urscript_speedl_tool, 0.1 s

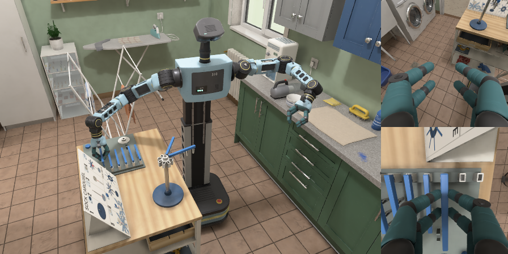R -520 1047 1208, 5 99 -16, -93 -1 -37, 5, tips 19 -11 129, 19 11 130, -19 11 130, -19 -11 130. L 549 825 1225, -54 65 -54, -71 0 70, 34, tips 18 25 131, 19 -25 131, -19 -25 131, -19 25 131. Base. Camera 1155, 0 57 82, 100 1 0

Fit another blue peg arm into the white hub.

speedl(in_tool([0.127, -0.107, -0.149, 0.03, 0.11, -0.32]), a=5) # right
rq_move(255) # right
set_thumb([0.000, 0.000, 0.000]) # right
set_index([0.000, 0.000, 0.000]) # right
set_middle([0.000, 0.000, 0.000]) # right
set_ring([0.000, 0.000, 0.000]) # right
speedl(in_tool([0.000, 0.000, 0.000, 0.00, 0.00, 0.00]), a=5) # left
rq_move(176) # left
set_thumb([0.000, 0.000, 0.000]) # left
set_index([0.000, 0.000, 0.000]) # left
set_middle([0.000, 0.000, 0.000]) # left
set_ring([0.000, 0.000, 0.000]) # left
set_base([0.000, 0.000, 0.00])
